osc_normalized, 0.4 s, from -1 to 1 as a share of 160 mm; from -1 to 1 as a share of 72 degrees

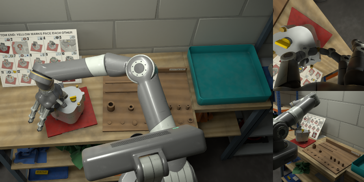R 541 404 163, 1 1 -100, -58 81 0, 4, tips 0 -15 157, 30 110 168, 0 12 158, -30 111 168. Base. Camera -229 240 1441, 52 -15 -84, -21 -98 4

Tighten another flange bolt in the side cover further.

[0.000, 0.006, 0.005, -0.001, -0.001, -0.191, 1.00, 0.000, 0.007, -0.001, 0.000, -0.012, 0.008, 0.000, -0.019, -0.013, 0.000, -0.012, 0.008, 0.000, 0.000, 0.000]
